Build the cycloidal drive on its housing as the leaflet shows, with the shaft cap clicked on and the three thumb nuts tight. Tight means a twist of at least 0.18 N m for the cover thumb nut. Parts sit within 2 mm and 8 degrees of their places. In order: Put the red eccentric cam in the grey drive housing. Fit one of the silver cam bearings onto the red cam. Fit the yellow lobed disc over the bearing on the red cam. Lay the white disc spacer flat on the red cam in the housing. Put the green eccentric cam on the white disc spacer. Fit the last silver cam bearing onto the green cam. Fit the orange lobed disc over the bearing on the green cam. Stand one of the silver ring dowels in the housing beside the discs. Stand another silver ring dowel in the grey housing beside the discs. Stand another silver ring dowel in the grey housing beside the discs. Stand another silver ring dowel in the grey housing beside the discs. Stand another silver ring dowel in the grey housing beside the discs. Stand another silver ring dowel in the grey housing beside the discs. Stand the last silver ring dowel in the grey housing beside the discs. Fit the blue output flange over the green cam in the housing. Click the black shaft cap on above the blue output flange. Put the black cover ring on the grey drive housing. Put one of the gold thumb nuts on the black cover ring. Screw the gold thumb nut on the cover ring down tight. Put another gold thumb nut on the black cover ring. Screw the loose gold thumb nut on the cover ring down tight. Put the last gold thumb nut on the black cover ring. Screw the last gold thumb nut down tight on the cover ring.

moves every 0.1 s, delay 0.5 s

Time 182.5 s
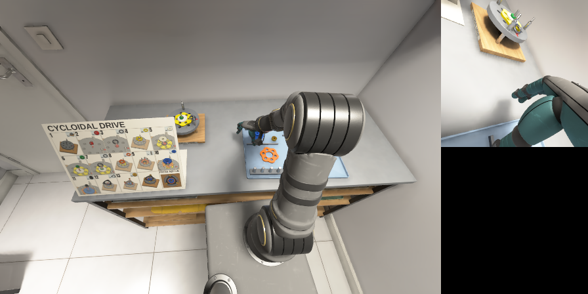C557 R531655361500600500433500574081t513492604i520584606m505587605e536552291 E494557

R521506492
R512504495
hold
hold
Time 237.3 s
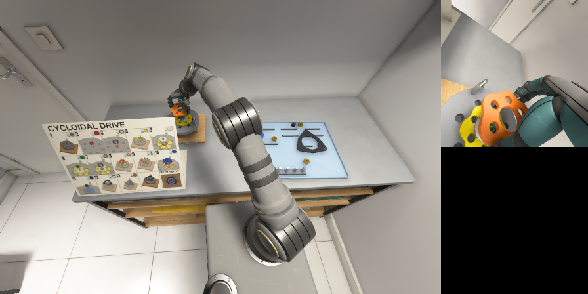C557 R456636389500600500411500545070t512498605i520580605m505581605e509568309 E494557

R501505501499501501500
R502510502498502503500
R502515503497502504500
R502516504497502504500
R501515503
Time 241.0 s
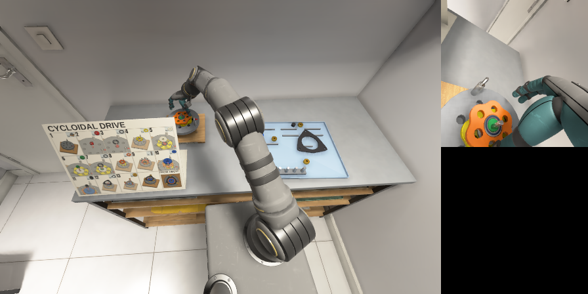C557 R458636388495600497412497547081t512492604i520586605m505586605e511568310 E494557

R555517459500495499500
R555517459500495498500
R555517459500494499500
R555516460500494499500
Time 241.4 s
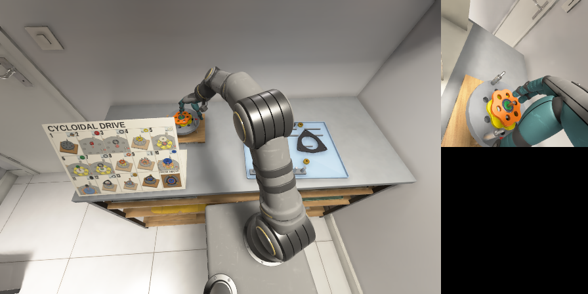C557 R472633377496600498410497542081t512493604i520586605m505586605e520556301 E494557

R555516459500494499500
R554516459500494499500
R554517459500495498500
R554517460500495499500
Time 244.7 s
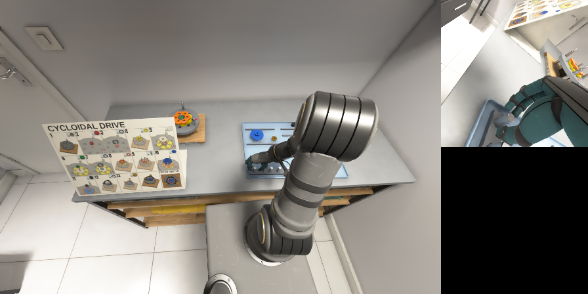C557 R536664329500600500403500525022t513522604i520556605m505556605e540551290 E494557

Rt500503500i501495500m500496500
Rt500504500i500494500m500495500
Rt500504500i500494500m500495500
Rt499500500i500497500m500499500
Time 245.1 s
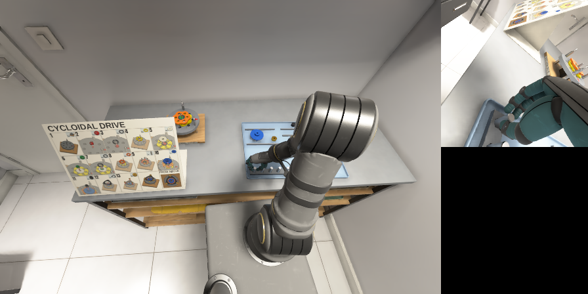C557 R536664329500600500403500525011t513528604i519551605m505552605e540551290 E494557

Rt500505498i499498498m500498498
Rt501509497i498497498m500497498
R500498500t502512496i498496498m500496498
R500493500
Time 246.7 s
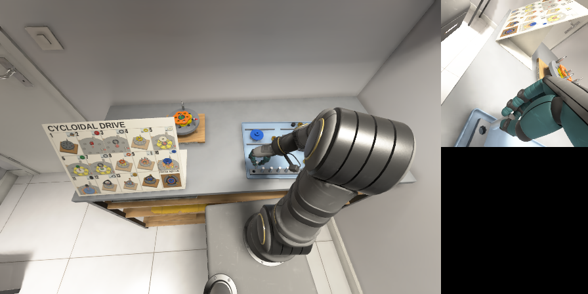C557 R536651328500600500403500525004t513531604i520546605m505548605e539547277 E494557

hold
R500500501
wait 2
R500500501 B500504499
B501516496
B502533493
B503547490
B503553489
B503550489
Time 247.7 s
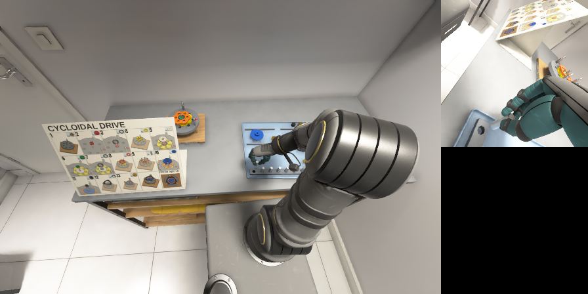C557 R536651329501600500403501525004t513531604i520546605m505548605e539547276 E494557

B502539491
B501523494
hold
Rt499509497i499495498m500494497
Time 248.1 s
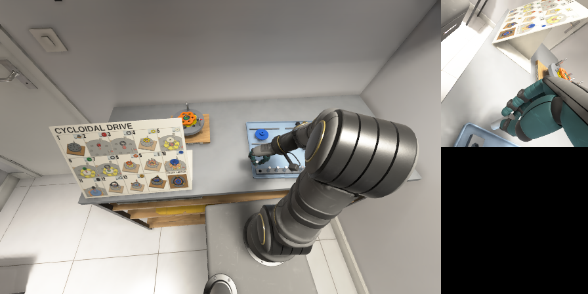C557 R534647330501600500403501524004t513531604i520546605m505548605e537543277 E494557

hold
hold
hold
hold
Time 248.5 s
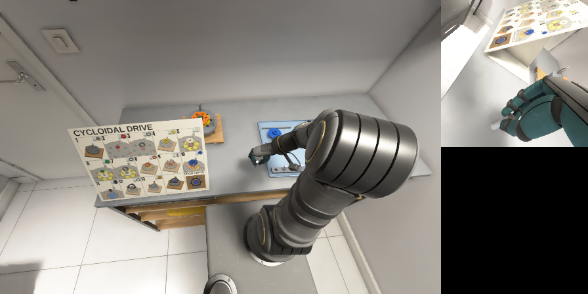C557 R537649329501600500403501525004t513531604i520546605m505548605e542546276 E494557

R500499501
R497495503
R492491507
R480489516500501501500
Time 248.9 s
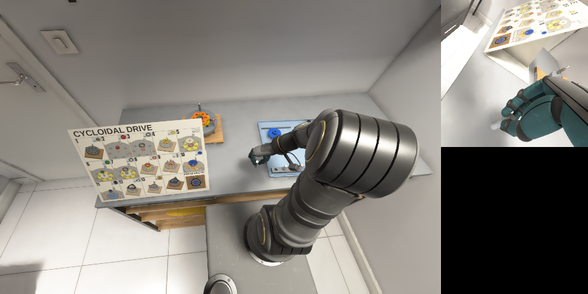C557 R537649329501600500403501525003t512531604i520545605m505548605e541546276 E494557

R467489525500502501500
R455489534501503501500
R448489540501503501500
R444489543501503502500
R442489544501503502500
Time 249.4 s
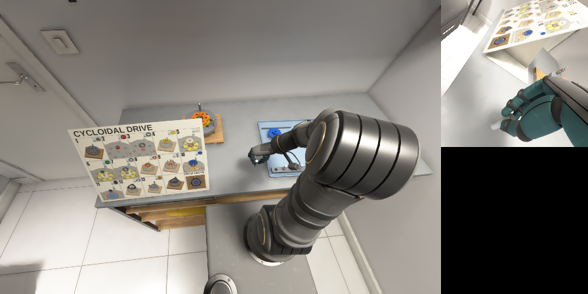C557 R537648330501600500403501525003t512531604i520545605m505548605e541546276 E494557

R442489544502503502500
R441488544502503502500
R442488544502503502500
R441488545501503502500
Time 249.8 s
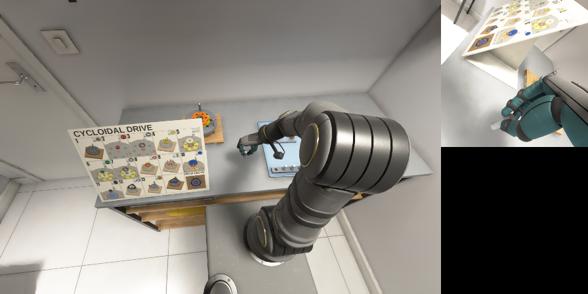C557 R524645339500600500404500527003t512531604i520545605m505548605e539546278 E494557

R442488545501503502500
R442488544502503502500
R445489541502503502500t501509497
R449490538502503501500
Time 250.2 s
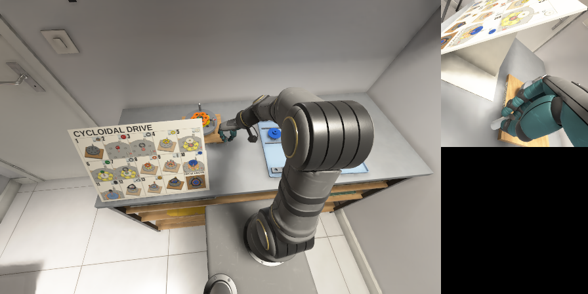C557 R506641353499600501405499530003t512531604i520545605m505548605e535548285 E494557

R457494533502503501500
R466498526
R479505517
R490509509
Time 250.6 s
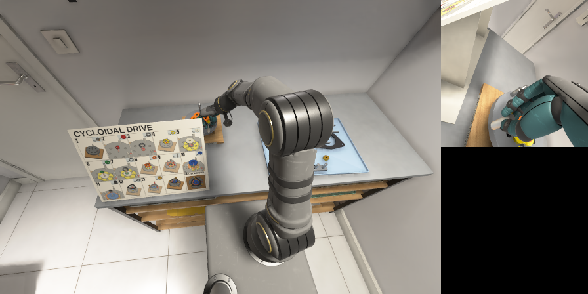C557 R487637367497600502406497533003t512531604i520545605m505548605e528552294 E494557

hold
R501505501
hold
hold
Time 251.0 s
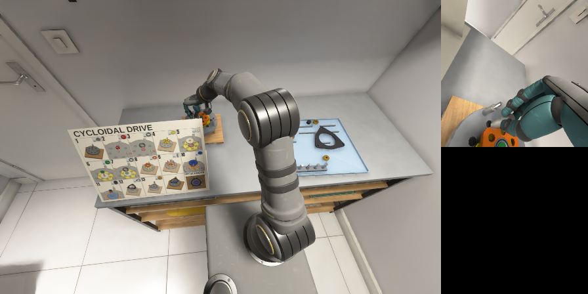C557 R472635378497600503407496536003t513531604i520545605m505548605e522559302 E494557

hold
hold
hold
hold
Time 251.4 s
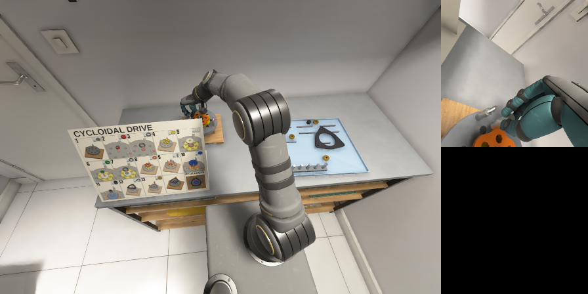C557 R469638381496600504407495536003t513531604i520545605m505548605e520561304 E494557

R501499500
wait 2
R501500500
R500503500
R500505499
R500507499499500501500
R500507500
R501507500
R501507501
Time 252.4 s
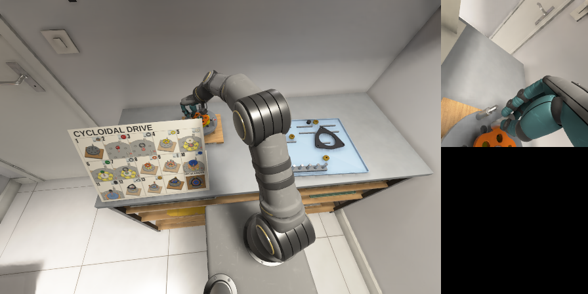C557 R469638381496600504407495536003t513531604i520545605m505548605e520561304 E494557

R501507500
R501507500
R501507500
R501507501
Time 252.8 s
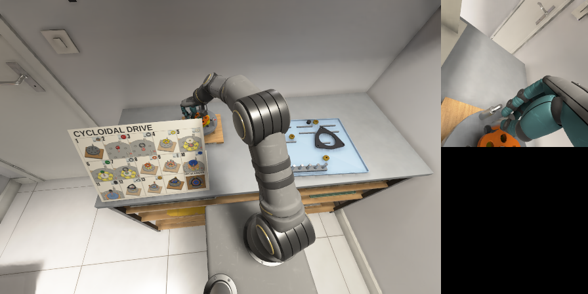C557 R469640380496600503407495536003t513531604i520545605m505548605e520561305 E494557

R501507501
R501507500
R501507500
R501507500
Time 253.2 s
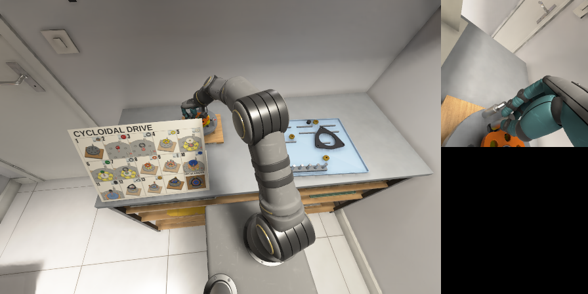C557 R469643380495600503407495536003t513531604i520545605m505548605e520562306 E494557

R501506500
hold
hold
R500501499t500508497i499498499
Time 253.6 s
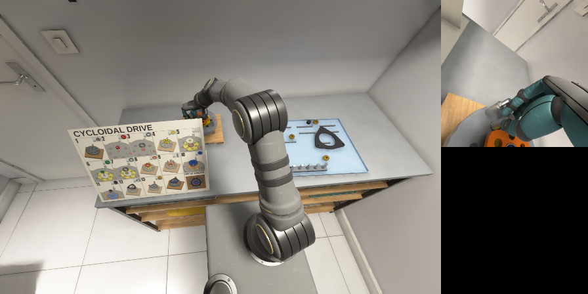C557 R469645381495600503407494536003t513531604i520545605m505548605e520563307 E494557

Rt500507498m500495498
Rt501508497
Rt501509497i499497499m500494497
Rt501510497
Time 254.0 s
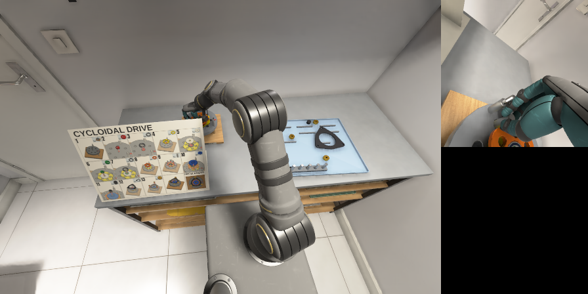C557 R469647381495600503407494536003t513531604i520545605m505548605e520564308 E494557

Rt501508497m500495497
Rt500503499i500499500m500498499
Rt500499500i500501500m500501500
Rt500499500
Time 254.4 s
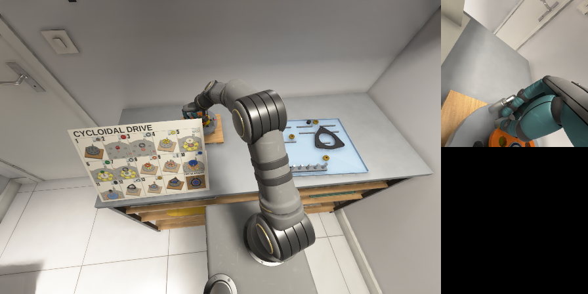C557 R469647381495600503407494536004t512530604i520545605m505548605e520564308 E494557

Rt500498500i500502500m500502500
Rt500498500i500504500m500502500
Rt500496500i500507500m500505500
Rt501495500i501511501m500505500
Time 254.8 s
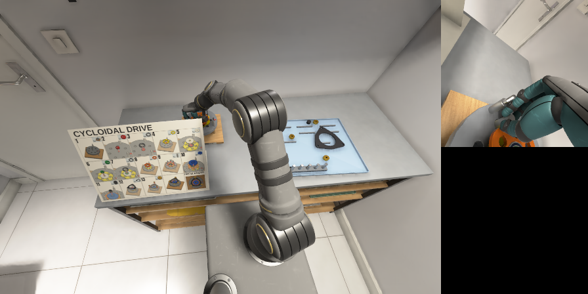C557 R469647381495600503407494536004t512530604i520545605m505548605e520564308 E494557

Ri501512501
Ri501510501
R501499500t500499500i501507500m501500500
R501493501i500501500e496498496
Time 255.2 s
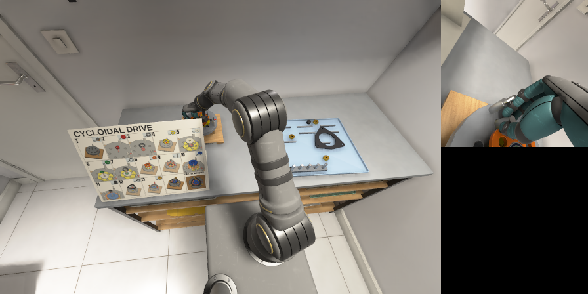C557 R469647380495600503407494536009t512527604i519546604m505551605e520564308 E494557

R501485501i500497500
R503472500i500496500
R507461497500501500500t500501500i500497500
R522464490500502499500
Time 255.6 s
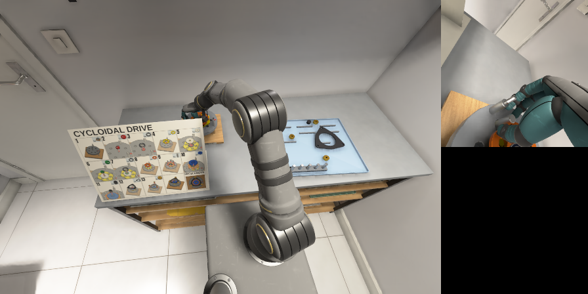C557 R469647380495600503407494536021t513523604i520558605m505555605e520564308 E494557

R540477480
R556493473499503499500
R563504470499503499500
R565510469499503499500
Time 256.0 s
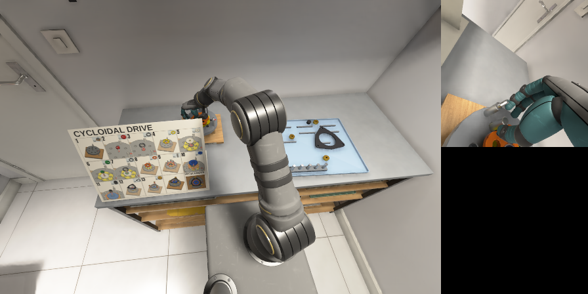C557 R470642380495600503407494536021t513523604i520556605m506555605e520563306 E494557

R565513468499503499500
R565514468499503499500
R565515468498503499500
R565515468498504499500
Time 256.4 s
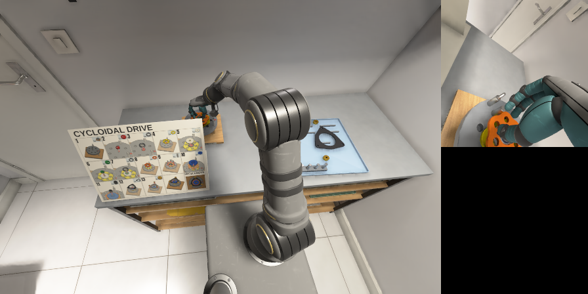C557 R482635374496600504408495538019t513524604i520556605m506555605e525555299 E494557

R565515469
R565514468499503499500
R565514469499503499500
R565514468499504499500
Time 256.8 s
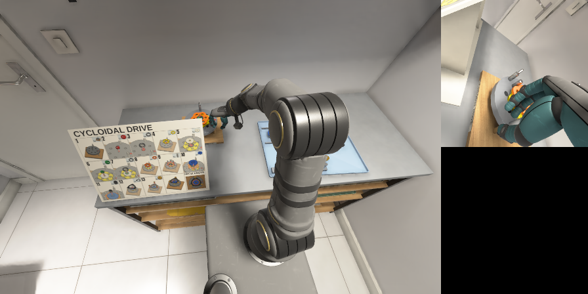C557 R502639364497600504409496542019t513524604i520556605m506555605e532550290 E494557

R565515469498504498500
R565515469
R564514469498503499500
R562514470499503499500
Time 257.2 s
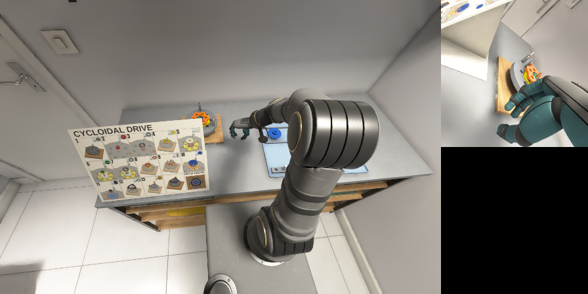C557 R523643354498600503411497545019t513524604i520556605m506555605e538548285 E494557

R558513472499503499500
R550511476499503499500
R542509480
R531506485499502499500
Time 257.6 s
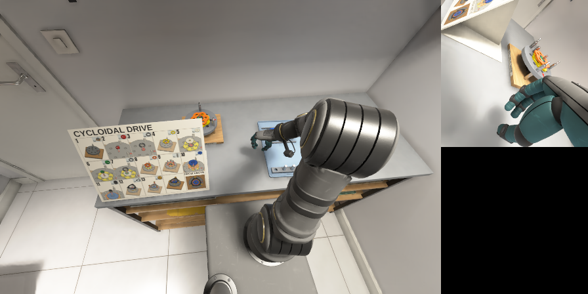C557 R544648344499600502413498549019t513524604i520556605m506555605e542547283 E494557

R522505489
R513503494e501503506
hold
hold
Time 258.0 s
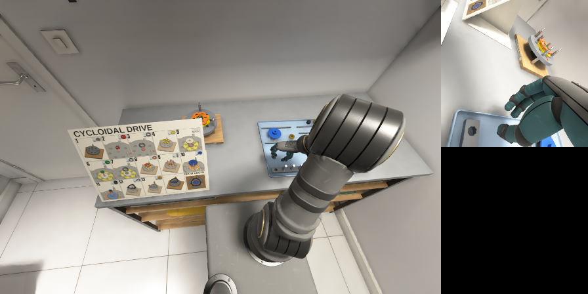C557 R562652335499600501414499552019t513524604i520556605m506555605e546549286 E494557

hold
hold
hold
hold
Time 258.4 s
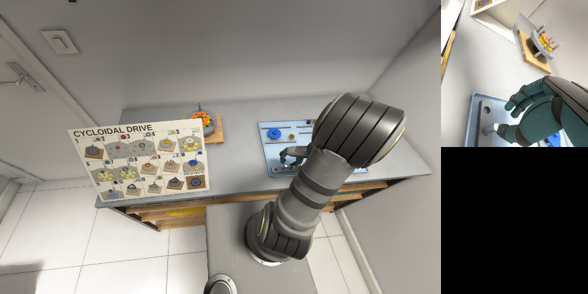C557 R569654331500600500415500553019t513524604i520556605m506555605e549550288 E494557

hold
R500500501
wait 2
R500505501500502500500
R501510501500505500500
R501516501500506500500
R501518502500506500500
R500517501
R500515501
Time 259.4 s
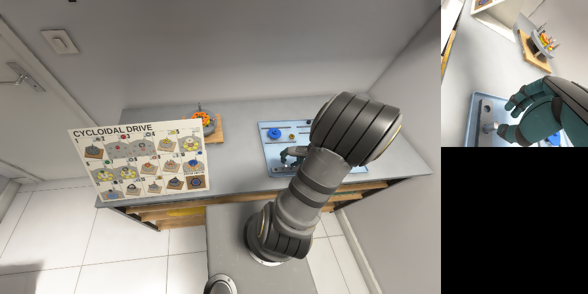C557 R569653331500600500415500553019t513524604i520556605m506555605e549550289 E494557

R500511500500501500500
R500508500
hold
R500502500
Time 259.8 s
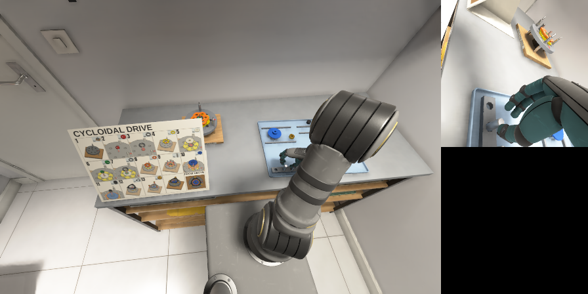C557 R569658331500600500418500557019t513524604i520556605m506555605e550551292 E494557

hold
hold
Rt500503500i500495500m500495500
hold
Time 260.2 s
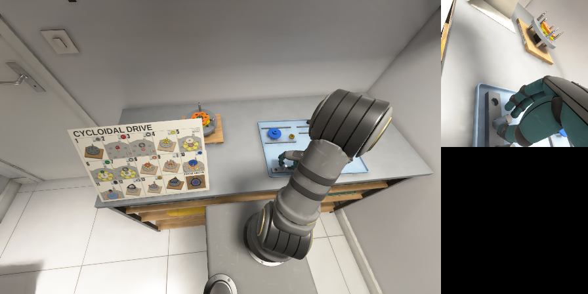C557 R569662331500600500419500559019t513524604i520556605m506555605e551553294 E494557

Rt500503500i500495500m500495500
Rt500503500i500495500m500495500
Rt500503500i500495500m500495500
Rt500503500i500495500m500495500
Rt500499500i500494500m499500500
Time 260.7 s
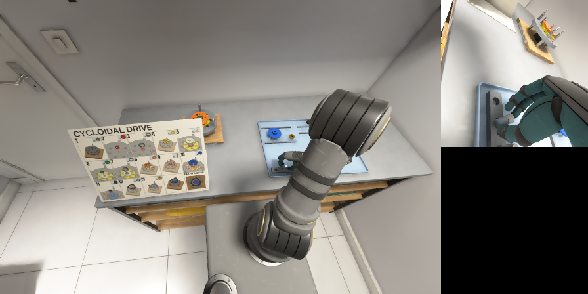C557 R569662331500600500419500559018t513524604i520555605m506554605e551553295 E494557

Rt500501500i499496500m500498499
Rt500505499i499498499m499497499
Rt501509497m500495498
hold
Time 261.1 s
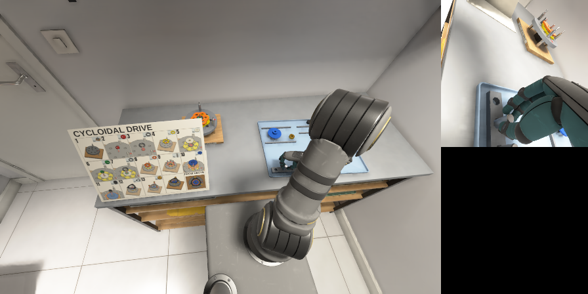C557 R569662331500600500419500559008t513528604i520548605m506548606e551553295 E494557

Rt501509497i499496498m500495498
R500499501t500508498
R500498501
R500493500
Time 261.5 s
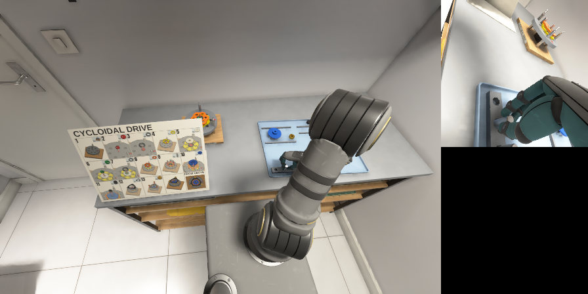C557 R569662331500600500419500559006t513527605i520545606m505546605e551553295 E494557

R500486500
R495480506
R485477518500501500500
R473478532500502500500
